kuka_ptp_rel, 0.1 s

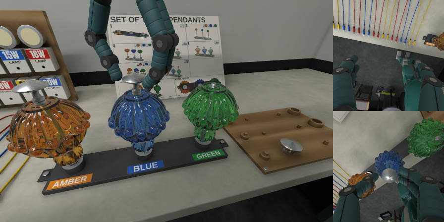R joints 99 45 -73 109 96 -89 -145, 396 -43 181, -1 0 -100, -63 -78 0, 43, tips 0 -31 146, 12 30 147, -12 30 147. L joints 11 125 10 117 -55 82 -55, 335 372 292, 0 0 -100, 7 -100 0, 126, tips 0 75 145, 12 -74 147, -12 -74 147. Torso joints 470. Base. Head -18 32. Camera 193 -27 242, 80 -26 -53, -31 -95 0

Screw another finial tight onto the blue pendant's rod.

R: PTP_REL {A1 0.06, A2 0.19, A3 0.08, A4 0.16, A5 0.14, A6 -0.07, A7 0.00}
R: GRIP(24.6)
R: SET_thumb({thumb_x 0.0, thumb_y 8.0, thumb_z 0.0})
R: SET_index({index_x 0.0, index_y -8.0, index_z 0.0})
R: SET_middle({middle_x 0.0, middle_y -8.0, middle_z 0.0})
